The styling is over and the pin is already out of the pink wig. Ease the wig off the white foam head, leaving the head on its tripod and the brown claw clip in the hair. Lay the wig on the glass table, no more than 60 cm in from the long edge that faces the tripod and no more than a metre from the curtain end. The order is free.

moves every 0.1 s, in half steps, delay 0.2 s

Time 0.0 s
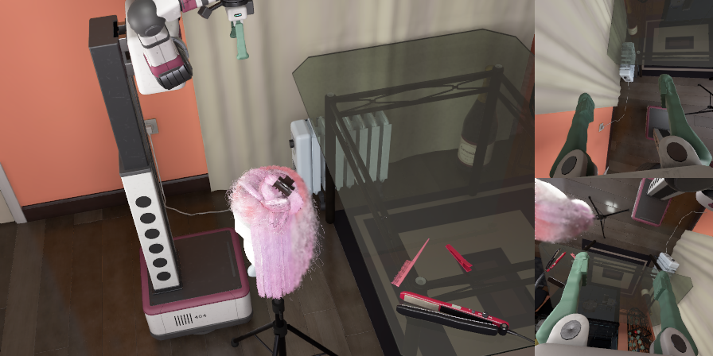C542 R468715615500600500480500598100e419672582 L437721751555576535549505413100e366689774

hold
R500502500 L500502500
R500510500e500510500 L500510500e500510500
R500522500e500522500 L500520500e500522500
R500530500e499532502 L500530500e498532499
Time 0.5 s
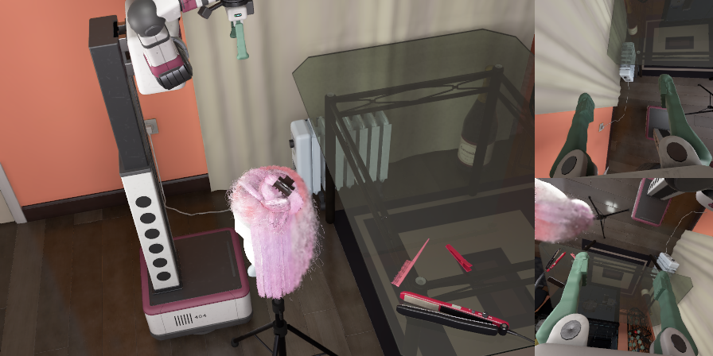C542 R468715615500600500480500598100e419672582 L437721751555576535549505413100e366689774

R500538500e500538500 L500538500e500538500
R500546500e501542496 L500546500e503542503
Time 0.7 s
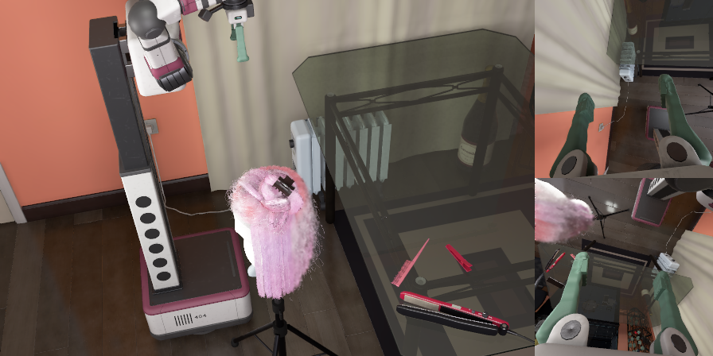C542 R468717615500600500480500598100e419674582 L437722751555576535549505413100e366691774

R500548500e501542496 L500548500e504542506
R500546500e501542496 L500546500e503542503
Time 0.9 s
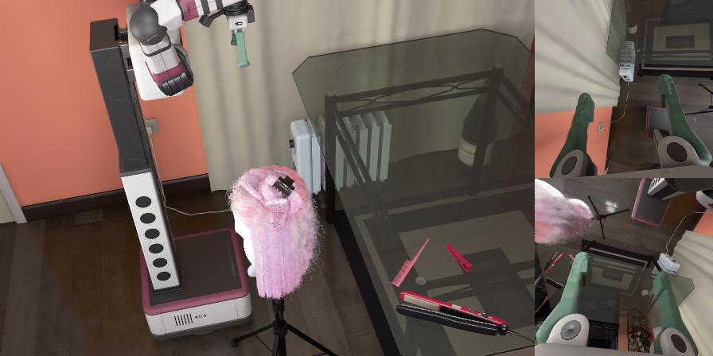C542 R468722615500600500480500598100e419679582 L437728751555576535549505413100e366695774

R500542500e501540498 L500542500e502540501
R500536500e499538502 L500536500e498538499
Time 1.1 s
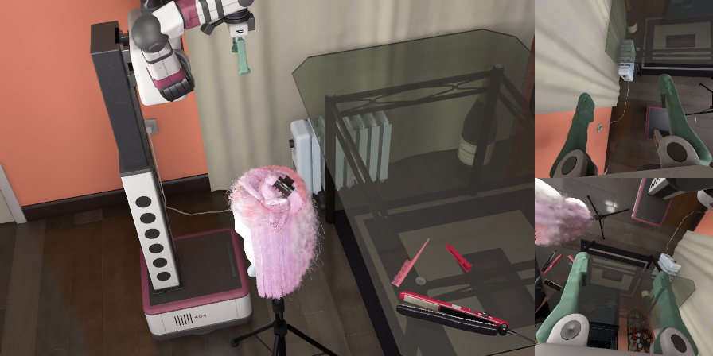C542 R468727615500600500480500598100e420683581 L437733751556576535549505413100e366700775

R500536500e499538502 L500538500e500538500
R500536500e499538502 L500538500e500538500
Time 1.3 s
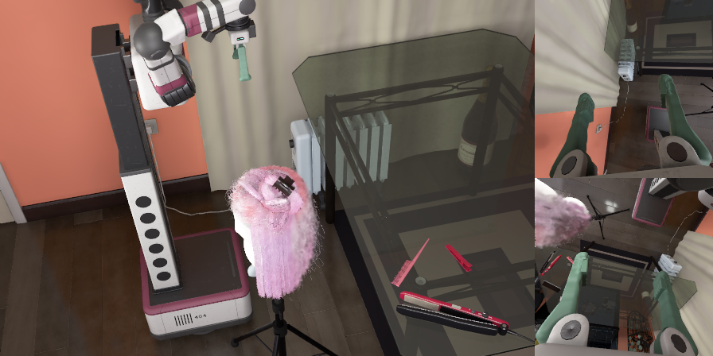C542 R468732615500600500480500598100e420688581 L437738751556575535549505413100e366705775

R500540500e500540500 L500538500e500540500
R500542500e501542498 L500540500e500540500
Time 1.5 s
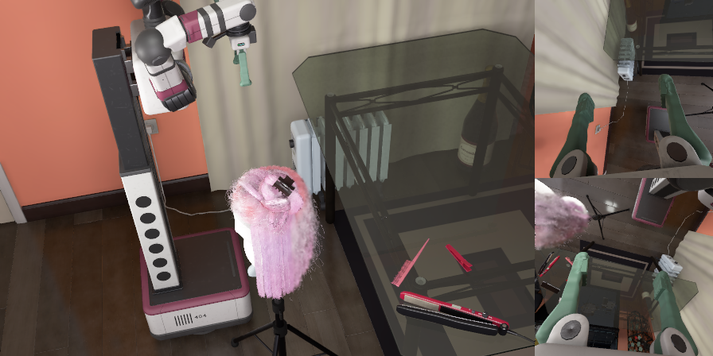C542 R468736615500600500480500598100e420692581 L437742751556576535549505413100e366709775

R500538500e500540500 L500540500e500540500
R500538500e500540500 L500540500e500540500
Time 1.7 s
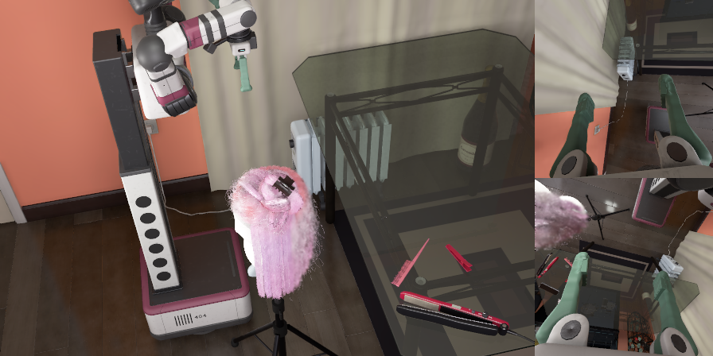C542 R468741615500600500480500598100e420697581 L437747751556576535549505413100e366713775

R500540500e500540500 L500540500e500540500
R500538500e500540500 L500536500e498540499
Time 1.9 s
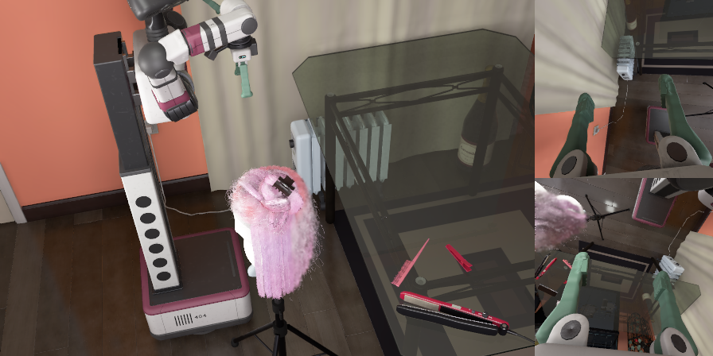C542 R468745615500600500480500598100e420701581 L437751751556576535549505413100e366718775

R500540500e500540500 L500540500e500540500
R500540500e500540500 L500540500e500540500
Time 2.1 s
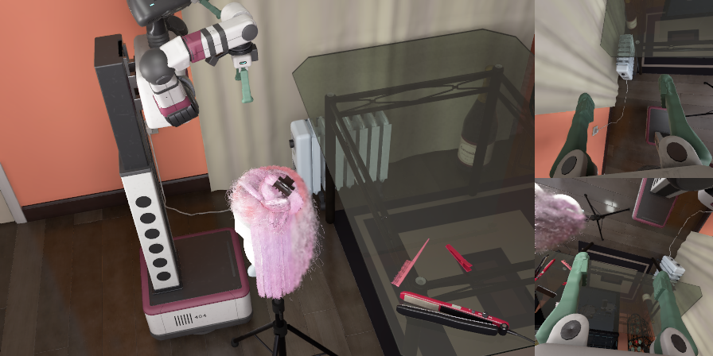C542 R468750615500600500480500598100e420706581 L437756751556576535549505413100e366722775

R500540500e500540500 L500540500e500540500
R500538500e500540500 L500538500e500540500
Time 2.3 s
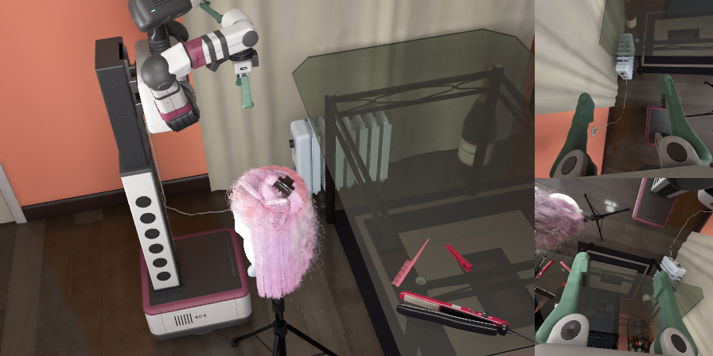C542 R468753615500600500480500598100e420710581 L437759751556576535549505413100e366727775

R498538499e500540500 L500538500e500540500
R498540499e500540500 L500538500e500540500
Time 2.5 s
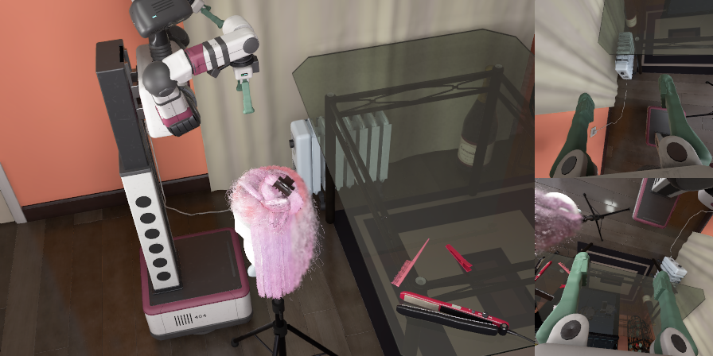C542 R468758615500600500480500598100e420715581 L437764751556576535549505413100e366731775

R500536500e499538502 L500536500e497538497
R500528500e497536508 L500528500e494536492
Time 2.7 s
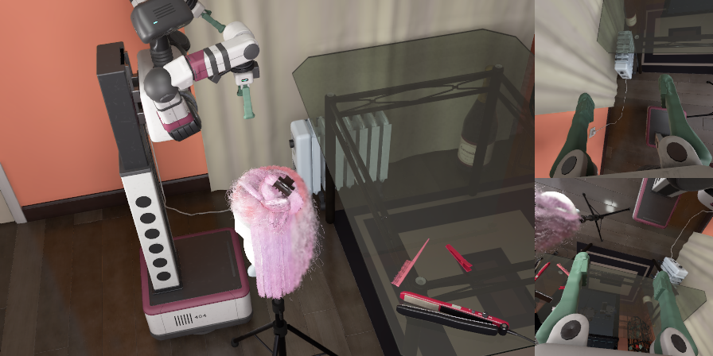C542 R468763615500600500480500598100e420719581 L437769751556576535548505413100e366736775

R500518500e498524506 L498518499e496526494
Re499510502 L498508499e498510499
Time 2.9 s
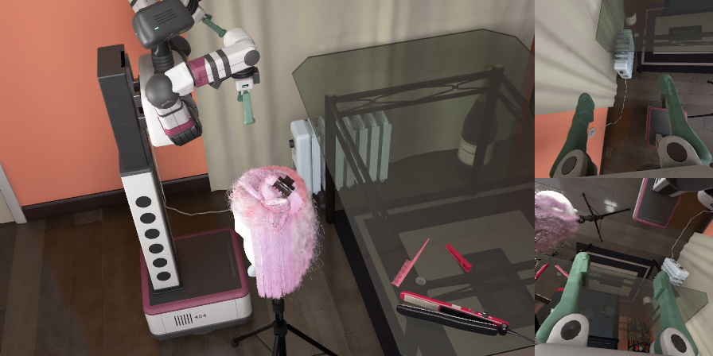C542 R468767615500600500480500598100e420724581 L437772751556576535548505413100e366740775

L500502500
hold
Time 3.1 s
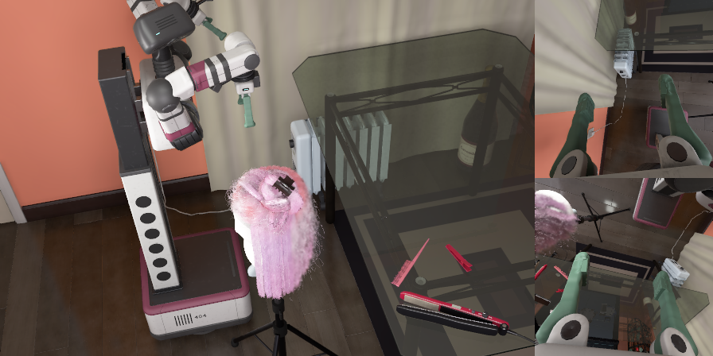C542 R468770615500600500480500598100e419727582 L437775751555576535549505413100e365743774

hold
hold
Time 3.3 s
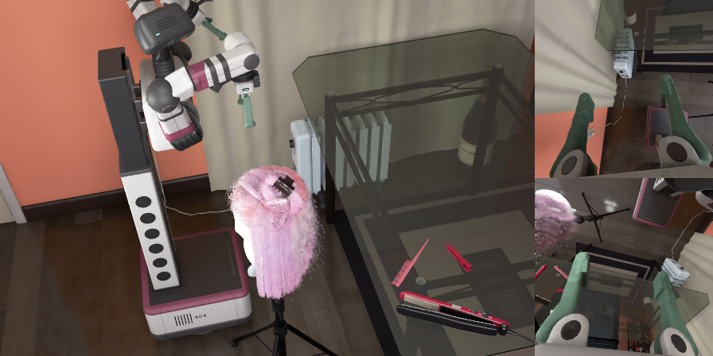C542 R468770615500600500480500598100e419727582 L437775751556576535549505413100e365743774

R503500499500502500500
R505500497499508497500
R511498493499514496500
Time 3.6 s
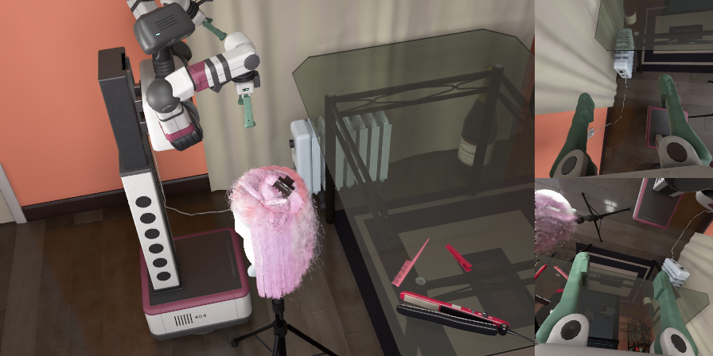C542 R468770615500600500480500598100e419727582 L437776751555576535549505413100e366743774

R517496487498524493500
R523494482496532492500
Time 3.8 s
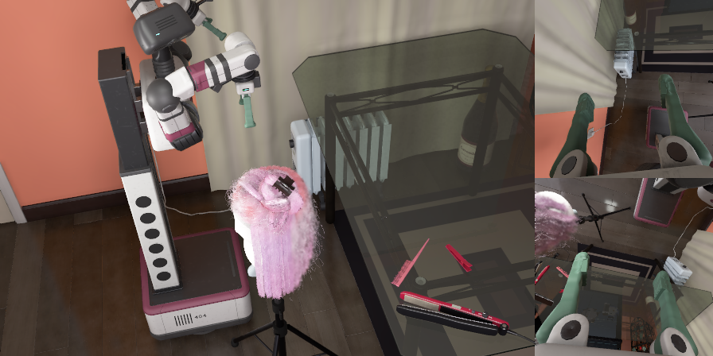C542 R469770615501600500485501599100e419727582 L437776751555576535549505413100e366743774

R528492480497540491500
R532490475498548487500
